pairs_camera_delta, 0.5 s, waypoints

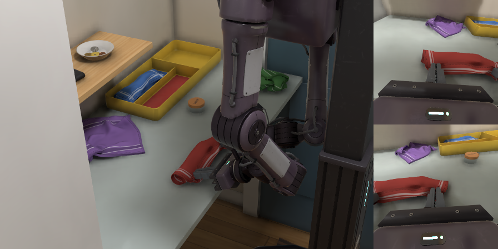R 113 53 1668, -78 13 61, 48 -50 72, 2. L 35 136 1548, -78 13 61, 48 -50 72, 2. Base. Camera 995, -3 -83 -55

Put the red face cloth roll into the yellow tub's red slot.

R: position x=+14 y=+0 z=-8 rotation rx=-2.1 ry=+2.2 rz=-3.8 grip=+33 | L: position x=+11 y=+4 z=-13 rotation rx=-2.4 ry=+2.4 rz=-3.6 grip=+33 | base forward=+0 left=+0 turn_left=+0.0
